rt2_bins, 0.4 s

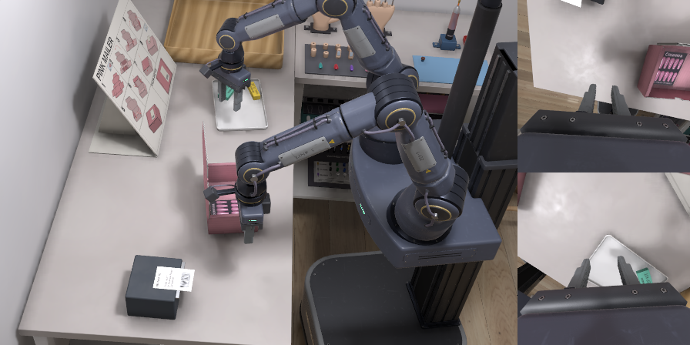R 486 -305 100, 0 1 -100, 62 -78 -1, 48. L 506 206 136, 0 0 -100, -2 -100 0, 26. Base. Camera 705 1253 1393, -14 -69 -71, -99 15 5

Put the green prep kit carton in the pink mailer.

0 120 55 127 128 128 171 144 128 128 128 128 128 128 194 128 128 128
